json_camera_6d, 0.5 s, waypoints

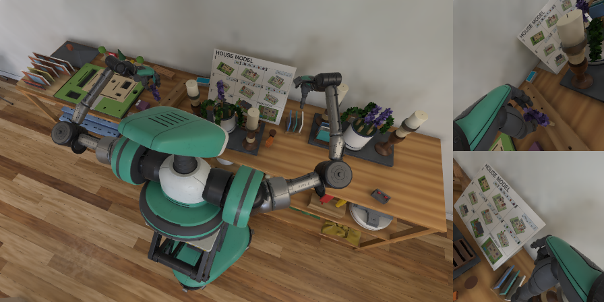R 324 -245 1029, -8 49 87, -5 -87 49, 72, tips 15 -12 123, 15 106 124, 6 43 75, -10 40 66, -21 39 60. L -356 -310 1122, 3 49 87, -66 66 -35, 29, tips 16 -29 125, 23 -73 127, 4 -72 127, -10 -40 66, -22 -39 59. Base. Camera 1815, -2 -49 -87
{"right": {"position": [0.324, -0.245, 1.029], "rotation": [-0.996, 0.003, -0.092, -0.048, -0.872, 0.488], "gripper": 0.072, "thumb": [0.015, -0.012, 0.123], "index": [0.015, 0.106, 0.124], "middle": [0.006, 0.043, 0.075], "ring": [-0.010, 0.040, 0.066], "little": [-0.021, 0.039, 0.060]}, "left": {"position": [-0.356, -0.310, 1.122], "rotation": [0.751, 0.563, -0.345, -0.660, 0.664, -0.351], "gripper": 0.029, "thumb": [0.016, -0.029, 0.125], "index": [0.023, -0.073, 0.127], "middle": [0.004, -0.072, 0.127], "ring": [-0.010, -0.040, 0.066], "little": [-0.022, -0.039, 0.059]}, "base": [0.000, 0.000, 0.000]}

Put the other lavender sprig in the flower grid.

{"right": {"position": [0.324, -0.245, 1.029], "rotation": [-0.996, 0.003, -0.092, -0.048, -0.873, 0.486], "gripper": 0.072, "thumb": [0.015, -0.012, 0.123], "index": [0.015, 0.106, 0.124], "middle": [0.007, 0.044, 0.075], "ring": [-0.010, 0.041, 0.065], "little": [-0.022, 0.040, 0.059]}, "left": {"position": [-0.356, -0.310, 1.121], "rotation": [0.745, 0.569, -0.348, -0.665, 0.666, -0.337], "gripper": 0.015, "thumb": [0.017, -0.037, 0.124], "index": [0.022, -0.068, 0.126], "middle": [0.003, -0.067, 0.126], "ring": [-0.010, -0.040, 0.066], "little": [-0.021, -0.039, 0.059]}, "base": [0.000, 0.000, 0.000]}
